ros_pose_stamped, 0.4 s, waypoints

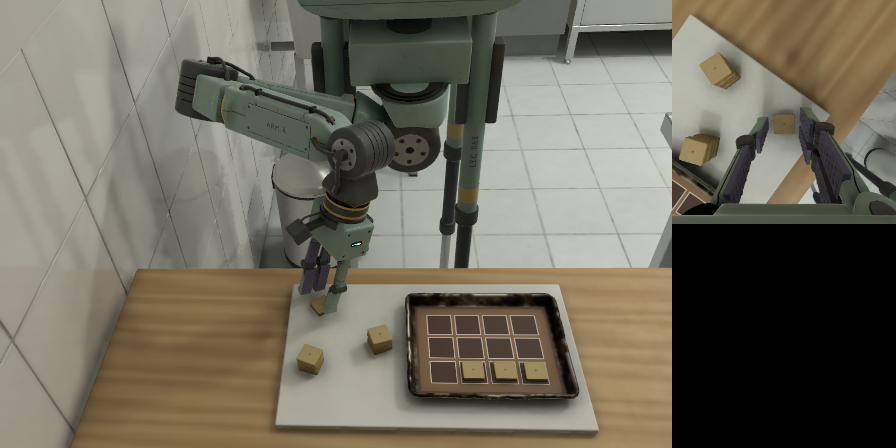R 551 -139 44, 18 -26 -95, -82 -58 0, 39. Camera 1178 -46 772, -73 -7 -68, -5 100 -6
pose: {position: {x: 0.5510, y: -0.1388, z: 0.0443}, orientation: {x: 0.877, y: -0.453, z: 0.143, w: 0.075}}
gripper: {position: 0.0393}

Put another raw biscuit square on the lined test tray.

pose: {position: {x: 0.5509, y: -0.1389, z: 0.0355}, orientation: {x: 0.877, y: -0.451, z: 0.145, w: 0.076}}
gripper: {position: 0.0387}
